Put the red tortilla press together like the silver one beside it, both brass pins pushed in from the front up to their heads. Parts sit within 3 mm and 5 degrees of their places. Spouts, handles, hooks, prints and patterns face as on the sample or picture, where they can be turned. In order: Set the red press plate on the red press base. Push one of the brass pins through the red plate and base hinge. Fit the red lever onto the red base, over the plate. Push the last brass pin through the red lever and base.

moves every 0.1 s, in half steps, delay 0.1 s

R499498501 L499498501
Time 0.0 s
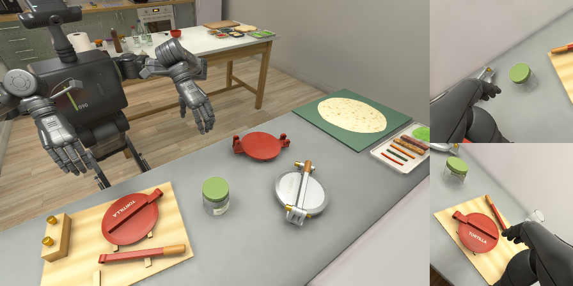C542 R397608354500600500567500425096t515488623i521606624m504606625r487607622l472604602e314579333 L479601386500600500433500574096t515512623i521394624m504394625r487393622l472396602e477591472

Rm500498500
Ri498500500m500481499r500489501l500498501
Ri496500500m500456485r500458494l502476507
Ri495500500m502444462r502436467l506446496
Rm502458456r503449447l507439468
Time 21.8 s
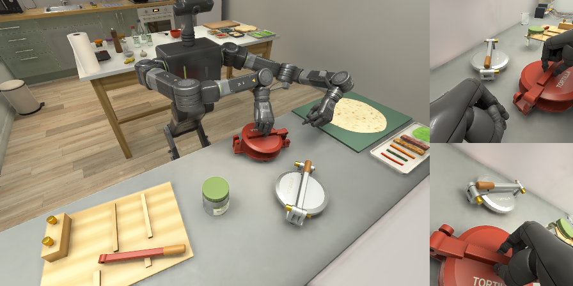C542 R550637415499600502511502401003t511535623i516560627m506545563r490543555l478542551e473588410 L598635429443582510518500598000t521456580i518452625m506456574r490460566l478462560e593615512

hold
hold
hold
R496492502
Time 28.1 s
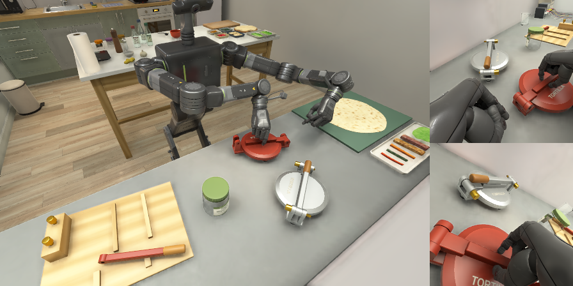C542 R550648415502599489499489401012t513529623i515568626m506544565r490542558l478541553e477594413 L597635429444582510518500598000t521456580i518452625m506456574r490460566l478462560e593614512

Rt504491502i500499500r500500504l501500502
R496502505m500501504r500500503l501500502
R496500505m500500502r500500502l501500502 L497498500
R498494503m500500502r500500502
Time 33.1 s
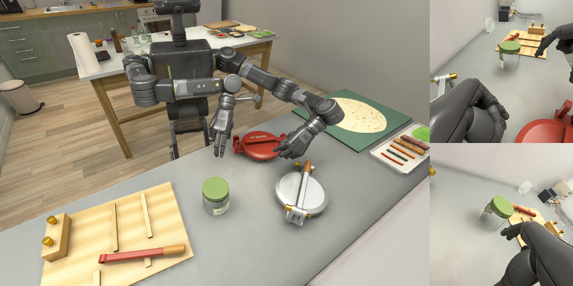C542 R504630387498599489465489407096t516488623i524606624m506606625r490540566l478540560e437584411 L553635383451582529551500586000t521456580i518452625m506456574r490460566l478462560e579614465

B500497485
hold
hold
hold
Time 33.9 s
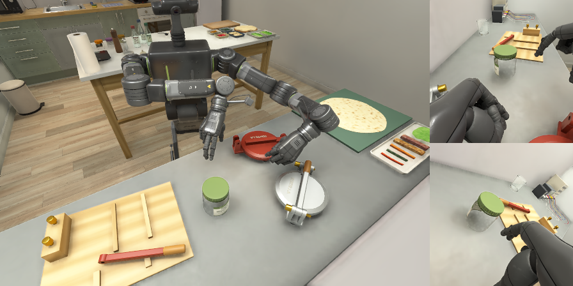C542 R498630385497599489461489409096t516488623i524606624m506606625r490540566l478540560e429584412 L547635379452582531555500584000t521456580i518452625m506456574r490460566l478462560e575614457

hold
hold
hold
hold
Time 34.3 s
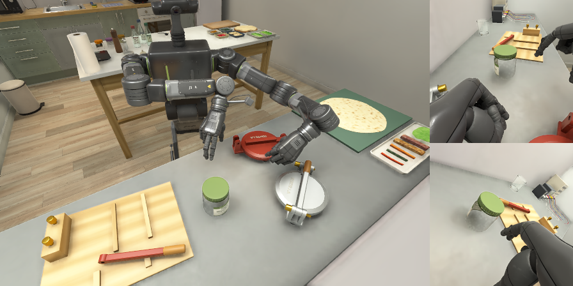C542 R498630385497599489461489409096t516488623i524606624m506606625r490540566l478540560e430584412 L547635379452582531555500584000t521456580i518452625m506456574r490460566l478462560e575614457

hold
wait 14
R482498496499500498500t499510501i500492501m500494500
R463498489496498493500t499516501i500486501m500488500
R436496477491496486500t500515501i500486501m500488500e419488479
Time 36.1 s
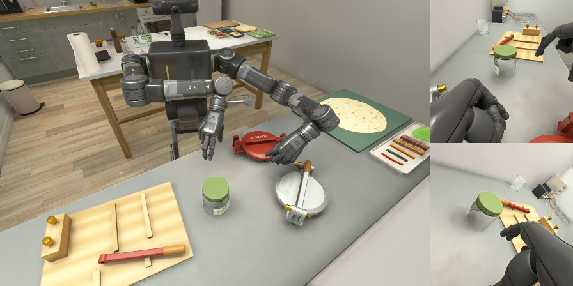C542 R495630384499599488461489408087t515497624i524598625m506600625r490540566l478540560e425585410 L547635379452582531555500584000t521456580i518452625m506456574r490460566l478462560e575614457

R413496467488494481500t500512500i500488500m500488500e390478478
R400496462487494478500t500513500i500488500m500488500e368488483
R394496461485494476500t500514500i500489500m500488500e364504493
R394500461487494476500t500513500i500489500m500488500e359516504
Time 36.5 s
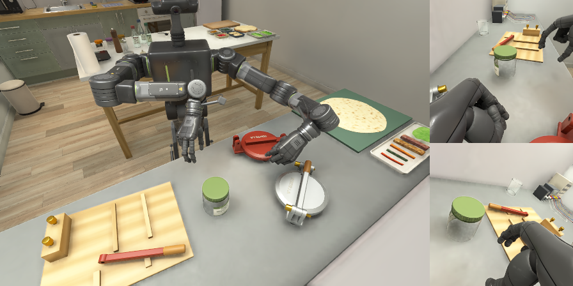C542 R475630375516596478463485408055t515513624i524582626m506585625r490540566l478540560e397582407 L547635379452582531555500584000t521456580i518452625m506456574r490460566l478462560e575614458

R397496459487494476500t500510500i500488500m500488500e361530516 Le499500496
R395498459485494476500t500509500i500488500m500488500
R395498459485494476500t500502500i500494500m500490500
R393498458485494476500t500502500i500496500m500495500
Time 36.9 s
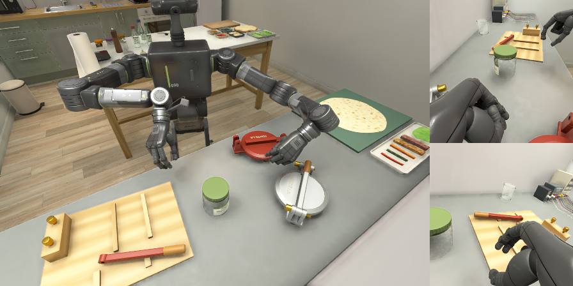C542 R456630367532590471465483408032t515524624i524569626m506572625r490540566l478540560e374587411 L547635379452582531555500584000t521456580i518452625m506456574r490460566l478462560e575614458

R393498458485494476500t500503499i500497499e379526568
R395498459485492476500t501515497i499491498m500495498r500501498l501500498e394524576
R395498459485492476500t500501500i500499500m500499500r500501500l501499500e405524580
R395500459485494476500t501509498i499496499m500494498r500500499l500500499e417522581
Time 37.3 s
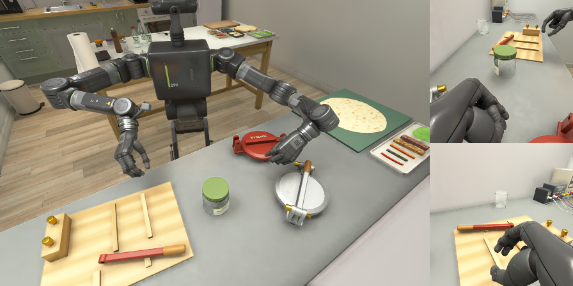C542 R432629356551578463467478408017t516532623i523563624m506566624r490541565l479539559e343595429 L547634379452582531555500584000t521456580i518452625m506456574r490460566l478462560e575614458

R395502459485494476500t499494501i500505501m500502501r500500501l500500501e433516577
R397498457485494476500
R397498457485494476500r500500501
R397498457485494476500t500497501
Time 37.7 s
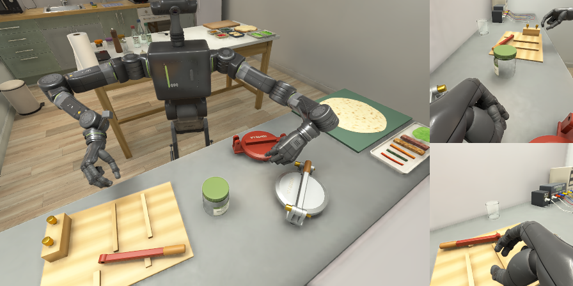C542 R412629348563565458466475409024t515528624i523567625m506567625r490540566l479539559e333597441 L547635379452582531555500584000t521456580i518452625m506456574r490460566l478462560e575614457

R397500459485492476500
R399498460483492475500
R401498458485494476500
R399500458485494476500
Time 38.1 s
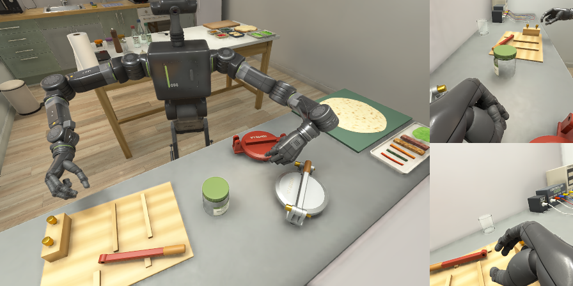C542 R390629338576548456466470411027t515526624i523568625m506568625r490540566l479539559e328602450 L547635379452582531555500584000t521456580i518452625m506456574r490460566l478462560e575614457

R405500459485494476500e514552491
R417510462487494478500e523550479
R434518466488494481500e530540470
R461530472491496486500
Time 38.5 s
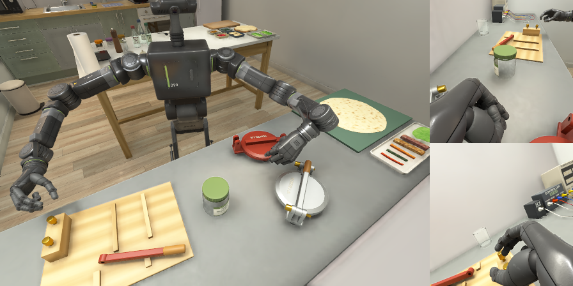C542 R371630329585530456466467412027t515526624i523568625m506568625r490540566l479539559e331611448 L547634379452582531555500584000t521456580i518452625m506456574r490460566l478462560e575614457

R486538480494498490500
R502534490495500495500
R507522497497502497500
R506510501
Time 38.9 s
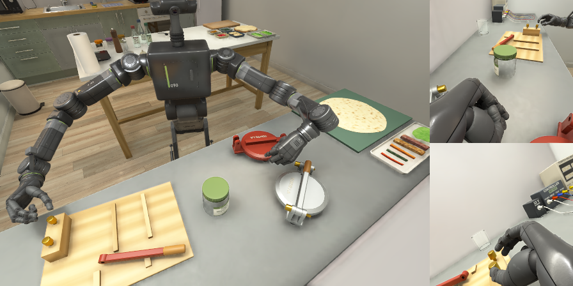C542 R368638325587522456465466413027t515526624i523568625m506568625r490540566l479539559e338619442 L547635379452582531555500584000t521456580i518452625m506456574r490460566l478462560e575614457

hold
hold
hold
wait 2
R506496501
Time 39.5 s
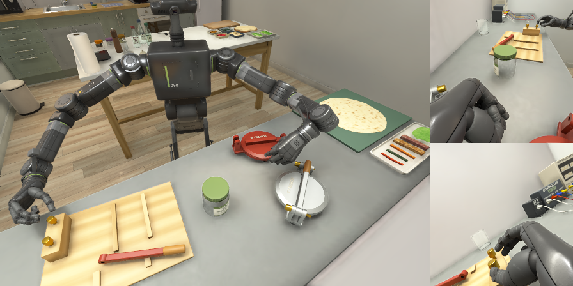C542 R368639325587522456464466413027t515526624i523568625m506568625r490540566l479539559e338620442 L547635379452582531555500584000t521456580i518452625m506456574r490460566l478462560e575614457

hold
hold
R501496502
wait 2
R502498500
R504500499
